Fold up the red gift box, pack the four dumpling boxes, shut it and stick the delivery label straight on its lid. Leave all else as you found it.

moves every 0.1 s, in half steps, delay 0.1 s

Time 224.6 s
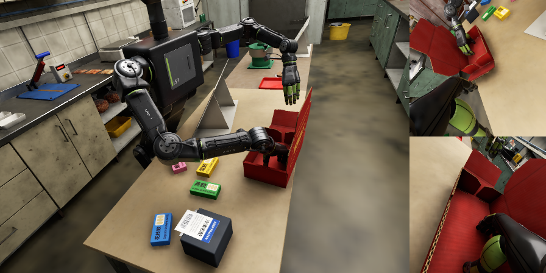C534 R548663426501600500577499564073t516501624i521590625m504590625r487591622l473590609e457607396 L586630511517598510526485595096t515512623i521396625m504394625r487393622l472398603e549563589

L492550486
L493544488e512502486
L495524494
L498504497
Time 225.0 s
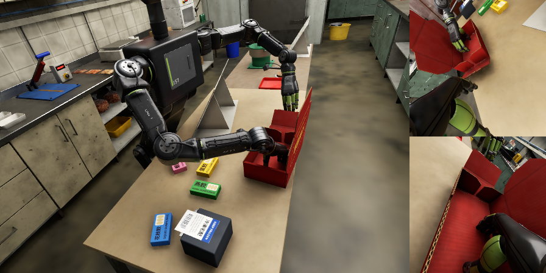C534 R548663426501600500577499564073t516501624i521590625m504590625r487591622l473590609e457607396 L585641509517598511526484595096t515512623i521396625m504394625r487393622l472398603e551565587

hold
hold
L489488476496502501500t500492502i500505501m500505500r500505500l500504502
L479482453490504503500i500505501
L474482447482504506500t500493501i500503500m500505500
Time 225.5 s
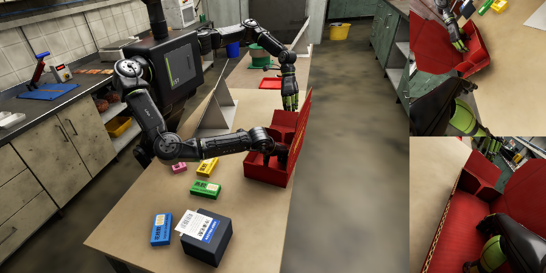C534 R548663426501600500577499564073t516501624i521590625m505590625r487591622l473590609e457607396 L584642509517598511526485595096t515512623i521396625m504394625r487394622l472398603e551565586

L475486451476504508500m500505500r500504500
L476490453472508509500
L476494453472510509500m500502500
L476496448472512509500t500496501i500494499
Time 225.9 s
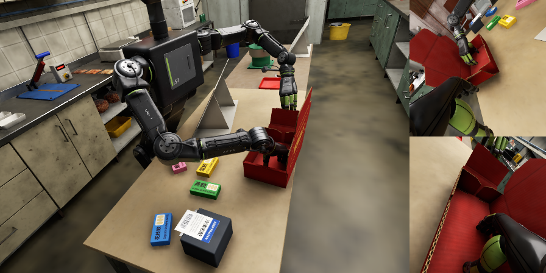C534 R548663426501600500577499564073t516501624i521590625m505590625r487591622l473590609e457607396 L579638496512599493531503595085t515504625i520405627m504402625r487401622l473404606e553566584

L473500442474514509500t500490501i500497499m500501500
L472502441477516510500t500486501i500501500m500503500
L473500442477516510500
L482498463t500509499i501499499m500498500
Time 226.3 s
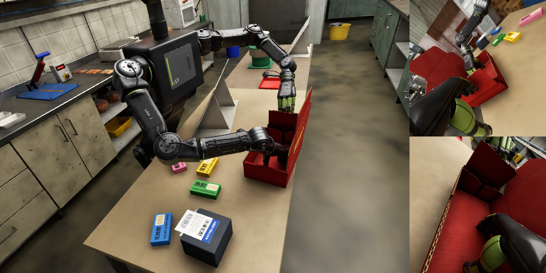C534 R548663426501600500577499564073t516501624i521590625m505590625r487591622l473590609e457607396 L573638483503596473539524589077t515495626i520403627m504404625r487401622l473404606e555571579

L493498488496502501500i501497498e506498491
Li501496498e502496499
L499498498500500500500i500496498
hold
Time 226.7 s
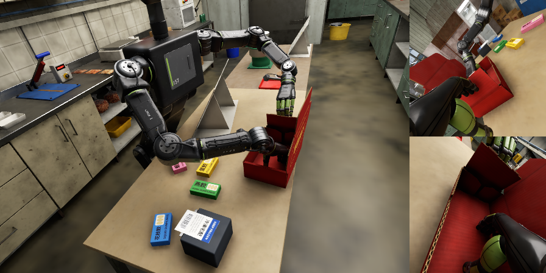C534 R548663426501600500577499564073t516501624i521590625m505590625r487591622l473590609e457607396 L571638479500594467542530586085t515503625i521404626m504402626r487401622l473404606e556573577

L496500495498502501500t500496500i500504500m500505500r500504500l500505502
L487502473489508506500i500507501
L476504448478514511500i500508501r500504500l500505502
L469508440475510514500t500496500i500506500m500505500r500504500l500506501e503558465
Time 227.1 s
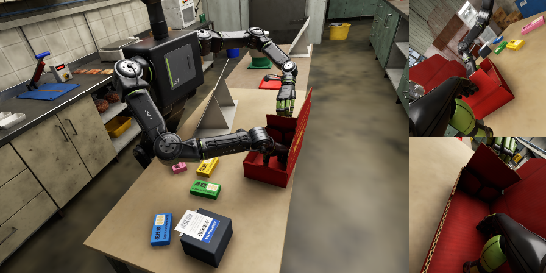C534 R548663426501600500577499564073t516501624i521590625m505590625r487591622l473590609e457607396 L570638476497593464544534583079t515501625i521407625m504406625r488404622l473408608e557575575

L470512445477502513500i500503500m500505500r500504500l500504500e493566475
L474518457483500511500t500497500i500504500m500505500r500504500e490560480
L480520467489500506500t500497500i500505500m500505500r500505500l499499499e491548482
L486520475497500502500t500497500m500505500l499497498e494532482
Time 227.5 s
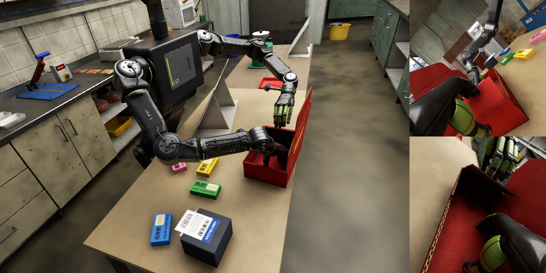C534 R548663426501600500577499564073t516501624i521590625m505590625r487591622l473590609e457607396 L565640465487586450544550575070t515497625i521415626m504410625r488408622l474416611e556588569

L493522480504500499500t500497500i500505500m500505500r500505500l499497498e500520480
L498518484515502493500t500496500i500505500m500505500r500505500l499492498e509500478
L500516487526502488500i500505500m500505500r500505500e518480474
L503514488532500483500t500501500i500505500m500505500r500505500e523466470
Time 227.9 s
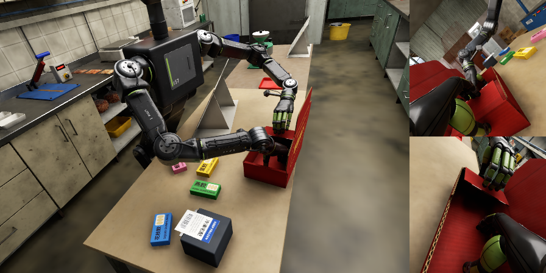C534 R548663426501600500577499564073t516501624i521590625m505590625r487591622l473590609e457607396 L563645461486586450543551575061t515494625i521420625m504416626r488414622l474418611e556592565

L503518490534500482500i500505500m500505500r500505500e523462467
L505518494534500482500i500500499m500505500r500505500
L506518495532500483500i500499500m500506500r500505500
L505516496529500485500i500501500m500501500r500506500
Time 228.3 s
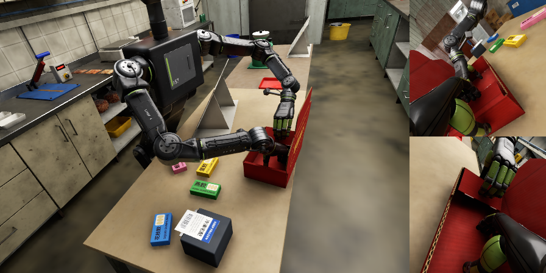C534 R548663426501600500577499564073t516501624i521590625m505590625r487591622l473590609e457607396 L564649459497597474549524584056t515494625i521424625m504423626r488421622l472410609e561584557

L506516498524500489500t500493500i500505500m500502499r500507500
L507514500517500492500
L507512500512500496500t500493500i500505500r500504500
L508512501508500497500t500494500i500506500m500503500r500504500
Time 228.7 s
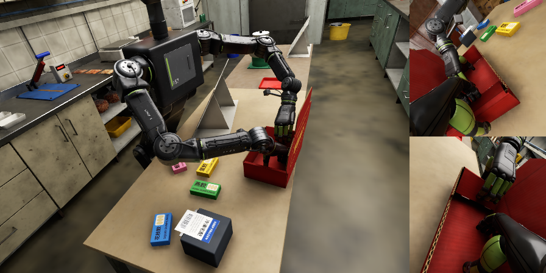C534 R548663426501600500577499564073t516501624i521590625m505590625r487591622l473590609e457607396 L566653459505600492550505586050t515490625i521426625m504425625r488428622l472410609e564580550

L508510501506500498500t500495499i499506499m500504500r500504500
L508510504503500500500t500495499i499507499m500505500r500504500
L504506505497500502500t500495499i499507499m500505500r500505500
L503504508489500506500t500496500i500507500m500504500r500502499
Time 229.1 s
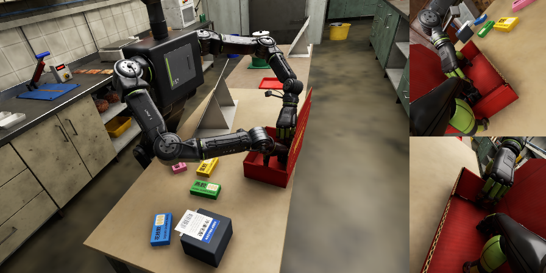C534 R548663426501600500577499564073t516501624i521590625m505590625r487591622l473590609e457607396 L567655460506600496550500586039t515483624i521429625m504429625r488432622l472410609e564580548

L504502509483500511500t500496500m500504500r500502499
L506500511480500513500t500497500i500506499m500504500r500502499
L506496511480500510500t500496500i500507499m500505500r500501500
L506494511488500507500t500495499i500508498m500505499
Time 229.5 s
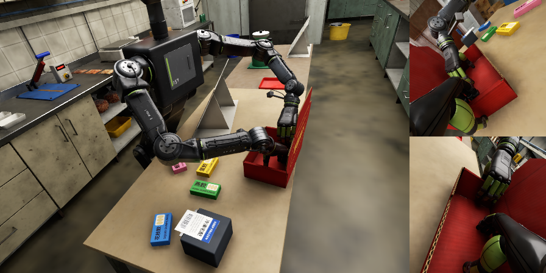C534 R548663426501600500577499564073t516501624i521590625m505590625r487591622l473590609e457607396 L568656461499599485550513586031t516479624i521433626m504433625r488435621l472410609e562585553

L503490508497500502500t500494499i500508499m500505499
L501490504508498494500t500493499i500509498m500506499r500501500e507478500
L502490503517498489500t500494499i500510498e513466487
L501490502519500488500t500493499i499511497m500507498e514466479
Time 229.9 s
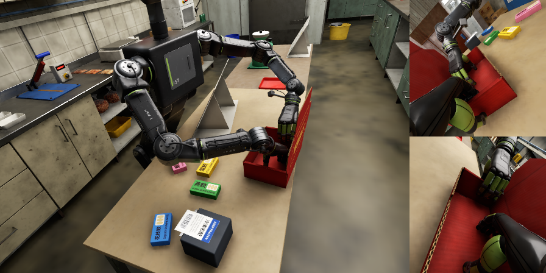C534 R548663426501600500577499564073t516501624i521590625m505590625r487591622l473590609e457607396 L569655462498598482550516585022t516473623i521435626m504435626r488435621l472410609e562585555

L501494502519500488500t500494499i499512497m500508498r500501500
L501498502514500492500t500493499i499513497m501508498r500501500
L502502503509500496500t501492498r500502500
L502504506t501490497i499513496m501508497
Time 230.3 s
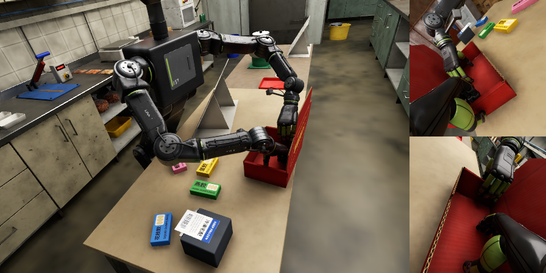C534 R548663426501600500577499564073t516503624i521590625m505591625r487591622l473590609e457607396 L569654462505600495550502586017t516469623i521437626m504437626r488436621l472410609e564579551

L502506506t501489497i499514496l500501500
Lt501488496i499514495m500508497r500502499
Lt501487496i499515495
Lt501486495m500509497l500502500
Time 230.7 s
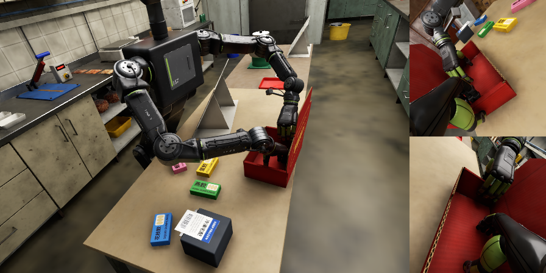C534 R548663426501600500577499564073t516503624i521590625m505591625r487591622l473590609e457607396 L569654462506600496550501586017t516469623i521438626m504438626r488438621l473411609e564579550

Lt501485495i499516495
Lt501484494i500516494
L502498506t501483494i500517494l500502500
L502492506t501482493m500510496
L502492506t501481493i498518494
Lt502480492i498518493r500502500l500502500
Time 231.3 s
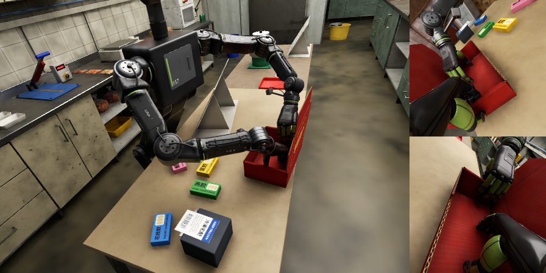C534 R548663426501600500577499564072t517503624i521590625m505592625r487591622l473590609e457607396 L569654462506600496550500586016t516469623i522438626m504438626r488439621l473415609e564579550

Lt502479492i498519493
L501492502t502478491m501511495
Lt502477490i499520492r500502499l500502500
Lt502476490i499521492r500503499
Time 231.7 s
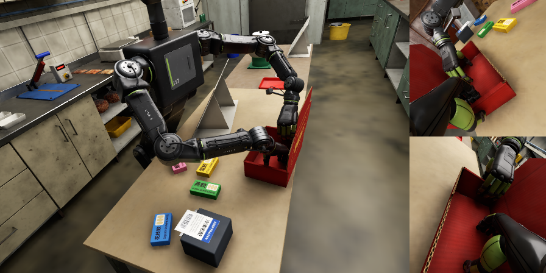C534 R548662426501600500577499564072t517504624i521590625m505592625r487591622l473590609e457607396 L569654462506600496550500586016t516469623i521438626m503438626r488439621l473417609e564579550

Lt502475489i499521491l500502500
hold
L501492502t503473488i500522491m501512495l500502500
L501486502
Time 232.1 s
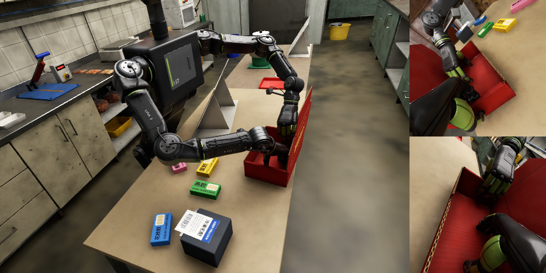C534 R548662426501600500577499564072t517504624i521590625m505592625r487591622l473590609e457607396 L569654462505600496551500586015t515468623i519438626m503438626r487440621l472419609e564579550

L503482500
L502484499t504471488i501525491m501514495l500502500
hold
hold
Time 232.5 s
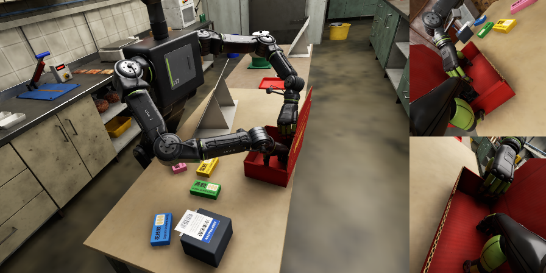C534 R548662426502600501577498564072t517504624i521590625m505592625r487591622l473590609e457607396 L569653463506600497551500586009t515466622i518442625m503442625r488441620l472421609e564578551

Lt503472487i503521491m501510497r500501500l500502500
hold
hold
Lt502471485i500520491r500501500l500502500
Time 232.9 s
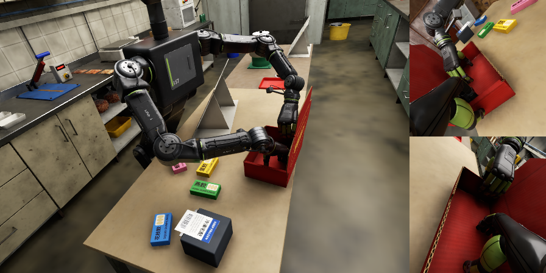C534 R548662426502600501577498564072t516503624i521590625m505591625r487591622l473590609e457607396 L569652463506600497550500586003t516464623i520446625m504446626r488443620l472423609e564578551

hold
Lt501477490i499515494m500507496
L498498501t500492497i500505498m500503499l500499500
L498502501t500501500i501499500m500499500r500498500l500497500
L498502501t500503500i501497500m500497500r500496500l500495500
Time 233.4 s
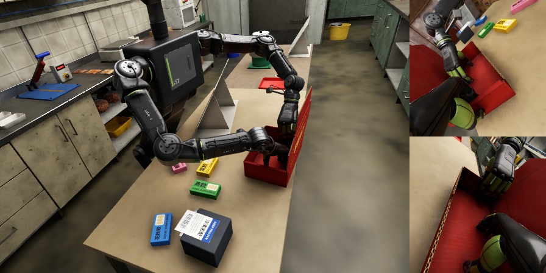C534 R548662426502600500577499564072t516503624i521590625m505592625r487591622l473590609e457607396 L569653463506600496550500586005t516465623i519445626m503445626r488444620l472424609e564578551

L499500498500500497500t500504500i501497500m500497500l500497500
L499500498496500485500r500499500l500501500
L502502499491502472500l500506500
L502502499487502467500t500499501i500496500m500496500r500500501l500508500
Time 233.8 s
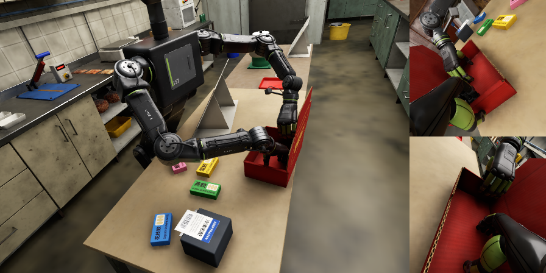C534 R548663426501600500577499564072t516503624i521590625m505591625r487591622l473590609e457607396 L570653463513599494550498586012t516469623i520442626m504442626r488440620l472422609e564578552

L500502497487502467500m500496499r500498501l500509500
L500504497487502467500l500509500e500488513
L502502496487504467500t499499501l500507500
L502502496487504467500
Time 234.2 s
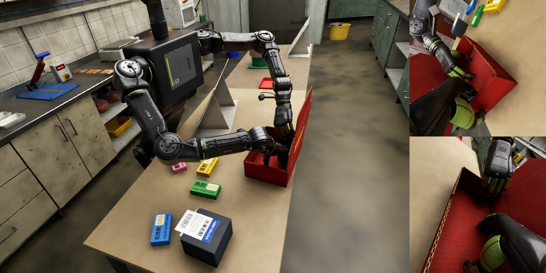C534 R548663426501600500577499564072t516503624i521590625m505591625r487591622l473590609e457607396 L571654462537592484551494586015t516468624i520438626m504438625r488439621l472433609e564575555

L502504496486502465500
L502502496486502465500
L504502495486502465500
L505502494486502465500
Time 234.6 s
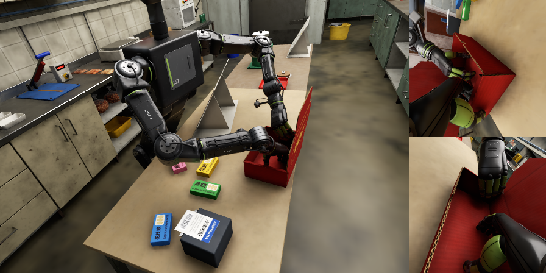C534 R548663426501600500577500564072t516503624i521590625m504591625r487591622l473590609e457607396 L573654461555580476551490586014t515467625i520438626m504438625r488439621l472435609e561581560

L504502495487502467500
L503500498491502479500
hold
L499498498500500497500
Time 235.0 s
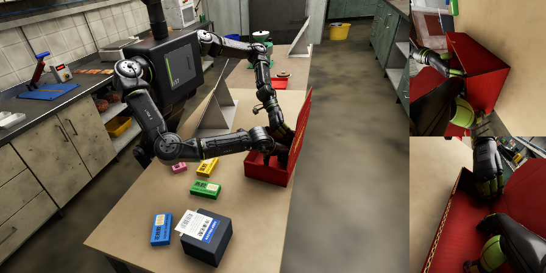C534 R548663426501600500577500564072t516504624i521590625m504591625r487591622l473590609e457607396 L574654460571564469550487586014t515468625i520438626m504438625r488439621l472435609e557591564

hold
hold
L498506501t500497500i501504500m500504500r500503501l501504500
L500512503t501494498i500505498m501502499
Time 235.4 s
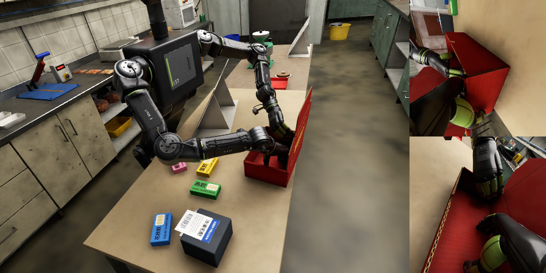C534 R548663426501600500577500564072t516504624i521590625m505591625r487591622l473590609e457607396 L574654460571563470549486586014t515468625i520438626m504438625r488439621l472435609e557591564

L500516503t500497500i500503500m500503500
L498518501t500493498i500505498m500501499r500506500l500506500
L497520500t501489497i500507498m500502499
L497520500t501488496i500508497m500502499
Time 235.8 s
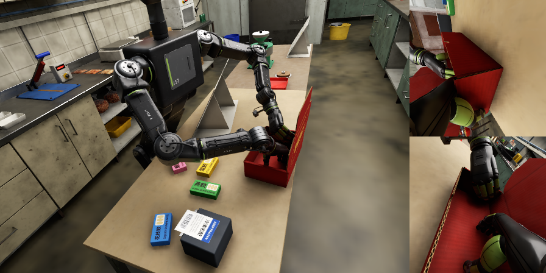C534 R548663426501600500577500564072t516504624i521590625m504591625r487591622l473590609e457607396 L574657461571563469549486586008t515464624i521441626m504441625r488442622l473440609e556593564

L498524501t502489496i500506498
L498528501t502490497i500505499r500502499
L500528503t502491497i500504499
L500530503
